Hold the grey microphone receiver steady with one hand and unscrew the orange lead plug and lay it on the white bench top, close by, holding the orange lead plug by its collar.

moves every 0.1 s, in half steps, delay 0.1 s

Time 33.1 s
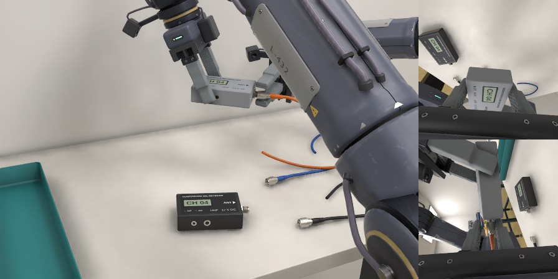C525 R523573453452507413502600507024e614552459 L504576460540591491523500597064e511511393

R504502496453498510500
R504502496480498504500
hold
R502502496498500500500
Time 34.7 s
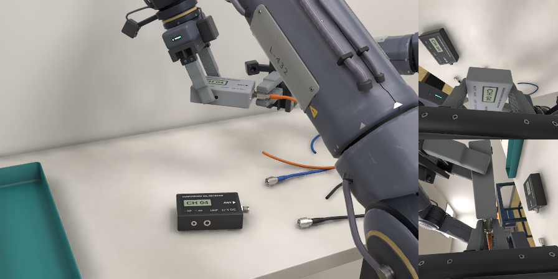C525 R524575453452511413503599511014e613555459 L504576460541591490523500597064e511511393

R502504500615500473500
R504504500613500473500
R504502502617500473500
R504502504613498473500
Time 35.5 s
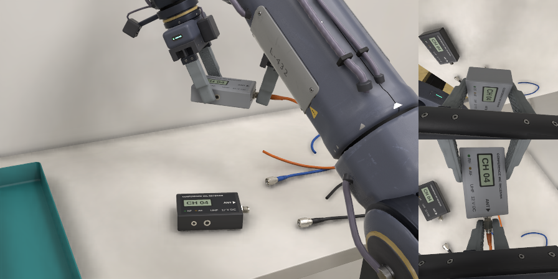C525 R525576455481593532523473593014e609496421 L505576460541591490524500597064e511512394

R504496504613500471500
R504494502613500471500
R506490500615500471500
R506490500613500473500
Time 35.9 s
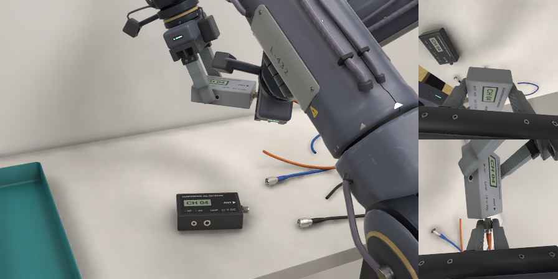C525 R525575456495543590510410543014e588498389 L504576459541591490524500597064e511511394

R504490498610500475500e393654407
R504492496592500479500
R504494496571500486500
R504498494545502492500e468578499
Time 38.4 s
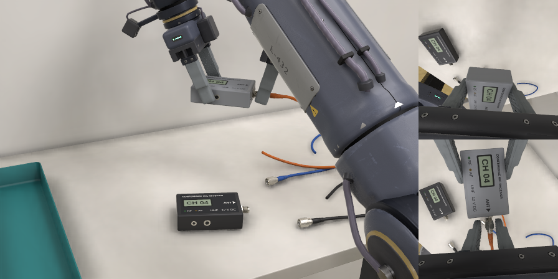C525 R524576455475597504524502597024e611499428 L504576460541591491523499597064e511511393

R501498492379498528500
R503498492381498528500
R503498492383500527500
R502498494385500527500
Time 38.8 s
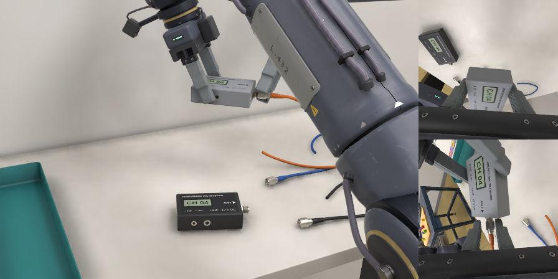C525 R523575453457561434515577562024e615526452 L504576460540591491523500597064e511511393

R502498496390498525500
R504500496404498522500
R504500496424498518500
R504500496453498510500
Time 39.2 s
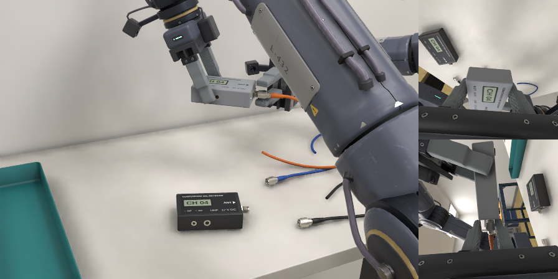C525 R523573454452491413497600491024e613558459 L504576460540591491523500597064e511511393

hold
hold
hold
R502502496500500500500
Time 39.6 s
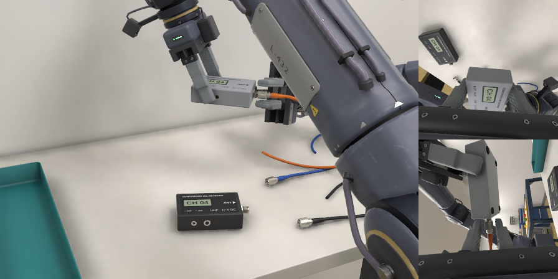C525 R524573453453471416493595471024e612567459 L504576460541591491523500597064e511511393

R502500496500500500476
R502500496498500500500
R504500496
hold
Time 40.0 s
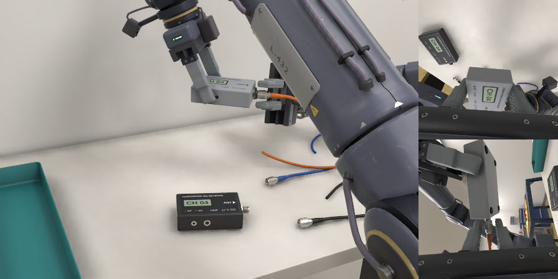C525 R524574453453471417493595470020e613567459 L504576460541591491523500597064e511511393

hold
R502502496520500498500
R502502496547500490500
R500502496578500482500e506396497
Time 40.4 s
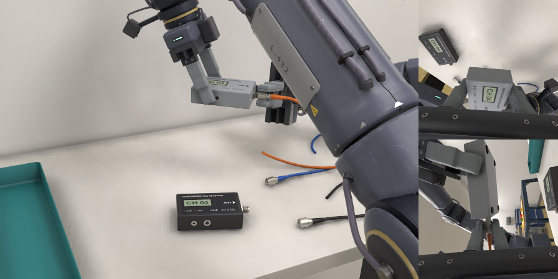C525 R524574453453479414495598479014e613565459 L504576460540591491523500597064e511511393

R500506496600500476500
R502506498613500473500
R504504500617500471500
R504504502615500473500
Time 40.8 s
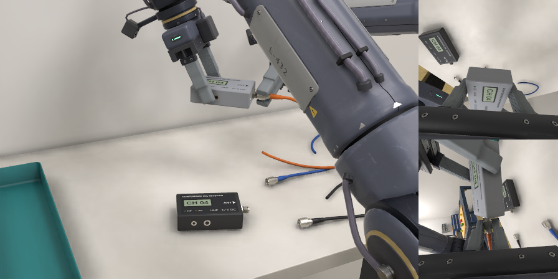C525 R524576453455550426512586550014e615537456 L504576460542590490524500597064e511511393

R504504502613500473500e493362409
R506502504613500473500
R506500504615498473500
R506500504613498473500
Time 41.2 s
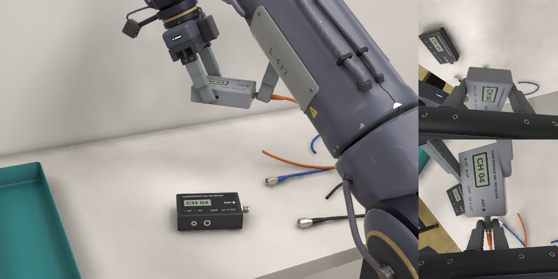C525 R524577454471595491524516596014e614506437 L505576460542590490524500597064e511512394

R506498504613500473500
R506496504615500471500
R506494502613500471500
R506494502615500471500e384552350
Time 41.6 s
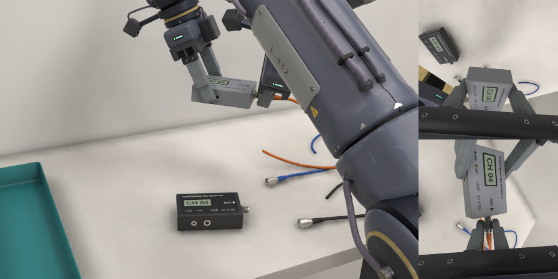C525 R525576456489575565519437576014e601493406 L505576460541591490524500597064e511511394

R506492500617500471500
R504492500613502471500
R504490498606502475500
R504492494592500479500
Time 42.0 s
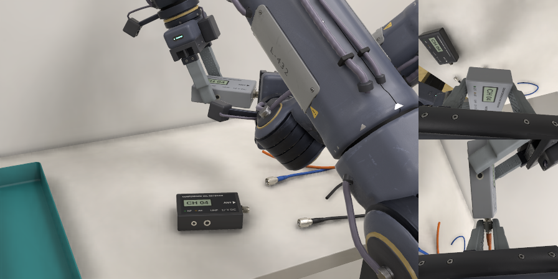C525 R525575457498504600501400504014e576510377 L505576460540591491524500597064e511511393

R504494494574500484500e442626473
R504498494545500490500
hold
hold
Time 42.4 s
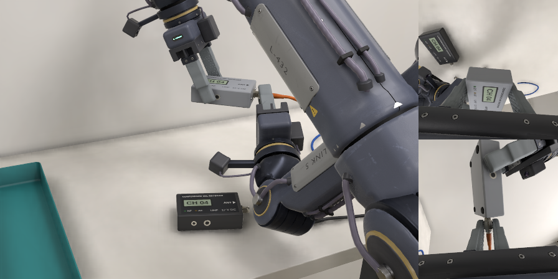C525 R525573456495461592490409461014e564534369 L505576459541591490524500597064e511511393

hold
R504502496500502502510
hold
hold
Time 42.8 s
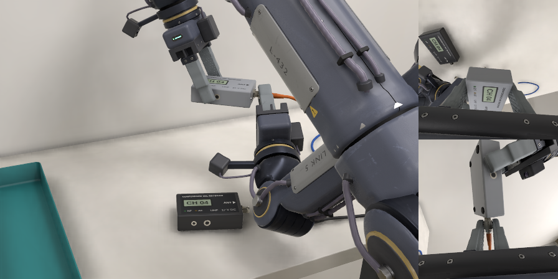C525 R525573456495461592490409461014e563535368 L504576459541591490524500597064e511511394

hold
hold
hold
R504502498
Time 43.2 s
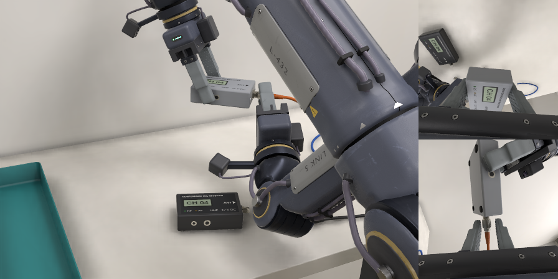C525 R525573456496461592491409461024e563535368 L504576460541591491523500597064e511511393

R504502500482500505500
R502504502453500512500
R500502502422500520500e560366551
R502506502398500524500
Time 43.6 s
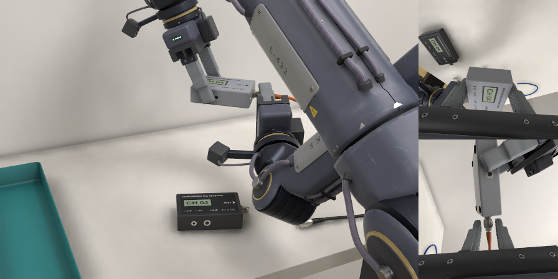C525 R525574456497482598496402482024e566527370 L504576460541591491523500597064e511511394

R504506500387500527500
R502506496383500529500
R500506494383500527500
R498504494385500527500
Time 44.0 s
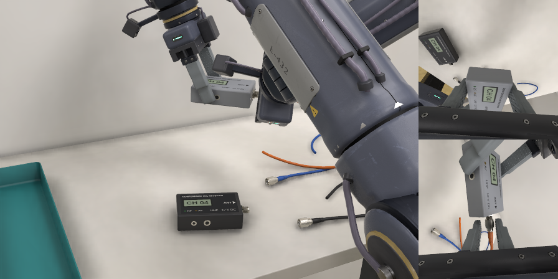C525 R525576456493558581514420558024e588498391 L504576460541591491523499597064e511511394

R500502494385500529500
R500500494383500529500
R501500492383500529500
R499500492383498529500
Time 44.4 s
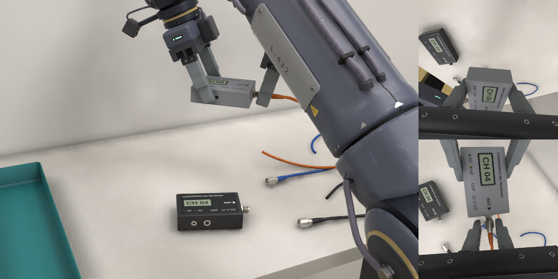C525 R524576455477596514524492597024e609496421 L504576460541591491523499597064e511511393

R501500492381498528500
R501498492383498527500
R503498492381500526500
R503498492379500528500
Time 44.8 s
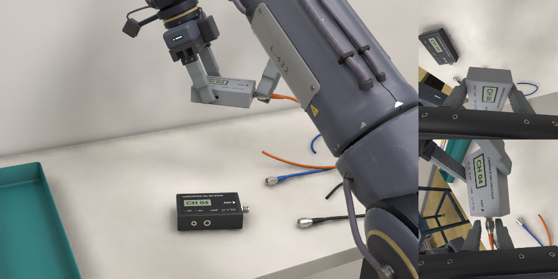C525 R524575453459569441517570570024e616518447 L504576460540591491523499597064e511511393

R502498494383498529500
R504498496389498527500
R504498496404498522500
R504500496424498516500
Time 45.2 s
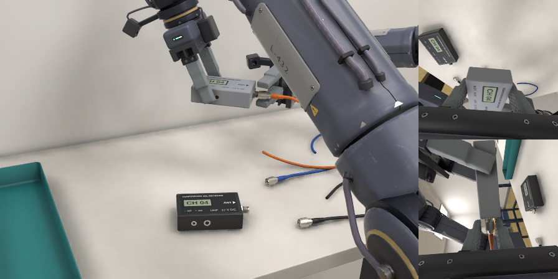C525 R524574453452498413499600498024e614552459 L504576460540591491523500597064e511511393

R502502496453498510500
hold
hold
hold
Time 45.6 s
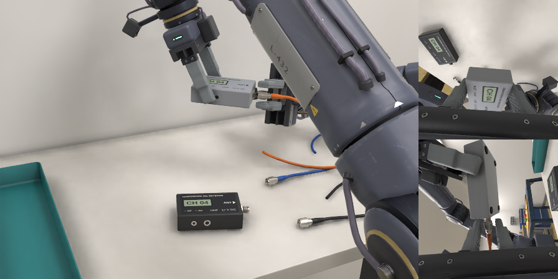C525 R524574453453470417492595471024e613567459 L504576460541591491523500597064e511511393

R502500496498500500476
hold
R502500496500500500500
hold
R502498496502500500500
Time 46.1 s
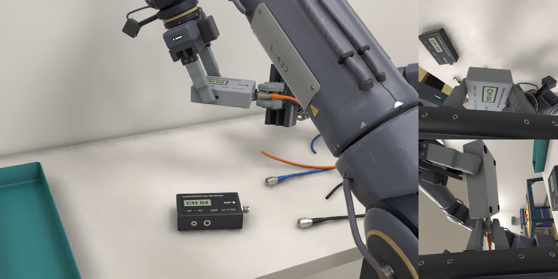C525 R524574453453470417492595470014e613567459 L504576460540591491523500597064e511511393

R502498496520500496500
R504500496547498488500
R502502494578498480500e506396497
R502506494600498476500
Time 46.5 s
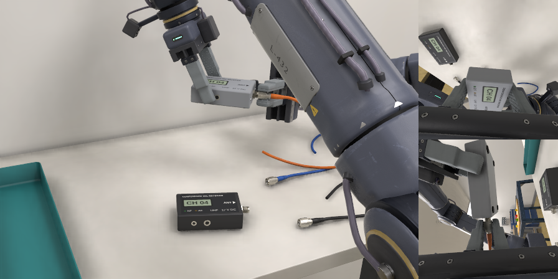C525 R524574453452486413497599486014e613561460 L504576460541591490523500597064e511511393

R502506496612498475500
R504504498617498473500
R504504500613500473500
R506502502615500473500
